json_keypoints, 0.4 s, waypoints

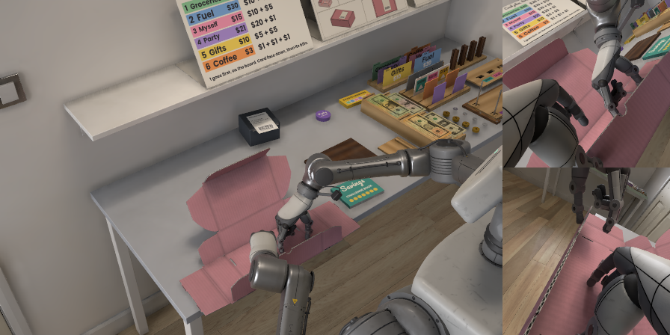R 621 -64 18, -16 1 -99, 14 99 -1, 51, tips 11 5 134, 16 97 135, 7 47 79, -11 44 70. L 586 65 79, 33 -21 -92, -78 49 -39, 32, tips 13 -17 135, 16 -83 135, 7 -47 80, -11 -43 72. Base. Camera -199 664 1198, 63 -45 -63, -60 -80 -3
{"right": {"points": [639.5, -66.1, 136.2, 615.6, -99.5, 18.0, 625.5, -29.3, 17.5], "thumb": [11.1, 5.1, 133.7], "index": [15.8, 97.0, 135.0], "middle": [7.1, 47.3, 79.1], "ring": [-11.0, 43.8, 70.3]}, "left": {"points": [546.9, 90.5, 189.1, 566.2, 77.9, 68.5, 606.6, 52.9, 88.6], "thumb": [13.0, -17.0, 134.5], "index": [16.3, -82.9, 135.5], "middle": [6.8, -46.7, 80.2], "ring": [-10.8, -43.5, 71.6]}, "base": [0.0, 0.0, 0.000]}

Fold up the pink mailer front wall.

{"right": {"points": [639.3, -69.7, 119.9, 614.0, -101.5, 1.9, 623.3, -33.6, 1.6], "thumb": [11.3, 6.5, 134.2], "index": [16.4, 94.7, 135.6], "middle": [7.1, 47.3, 78.3], "ring": [-11.0, 43.8, 69.9]}, "left": {"points": [561.2, 82.1, 190.1, 572.0, 74.9, 69.1, 605.9, 53.8, 80.5], "thumb": [15.0, -27.0, 133.5], "index": [16.3, -83.5, 135.5], "middle": [6.7, -46.1, 80.1]}, "base": [-0.1, 0.0, 0.000]}
